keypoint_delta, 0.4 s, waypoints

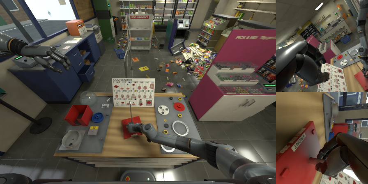R -51 757 340, -14 71 69, -98 0 -20, 10, tips 16 30 123, 24 55 125, 6 57 124, -13 42 57. L -362 241 389, 40 91 9, -90 40 -19, 24, tips 17 -26 124, 25 -67 124, 6 -67 125, -13 -40 67. Base. Head 0 46. Camera 812, 0 72 70, 100 0 0

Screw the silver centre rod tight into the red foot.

R456500502574498487594498511t504521493i499488495m500491496r500500500 L500500501497503500505499501t500500500i500500500m500500500r500501500
